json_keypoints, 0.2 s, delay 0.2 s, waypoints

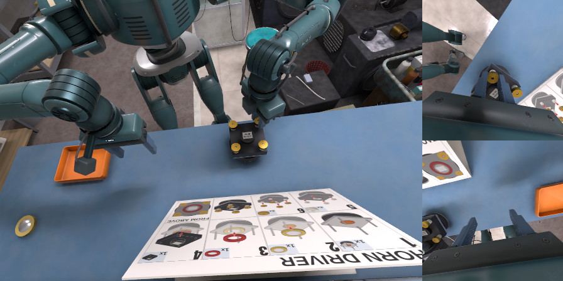R 428 -191 164, -1 0 -100, -34 -94 1, 72. L 456 131 93, 0 0 -100, 100 5 0, 22. Base. Camera 705 -56 587, -45 8 -89, 41 90 -13
{"right": {"points": [429.4, -190.1, 283.8, 443.5, -147.2, 163.5, 412.2, -233.8, 164.2]}, "left": {"points": [455.7, 131.0, 212.9, 476.8, 132.0, 92.9, 434.6, 130.0, 92.9]}, "base": [0.0, 0.0, 0.000]}

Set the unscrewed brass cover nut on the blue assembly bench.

{"right": {"points": [428.8, -189.9, 284.0, 443.2, -147.0, 163.7, 412.5, -233.8, 164.3]}, "left": {"points": [455.7, 131.6, 212.1, 481.2, 132.7, 92.0, 430.1, 130.4, 92.1]}, "base": [-0.5, -0.2, 0.000]}
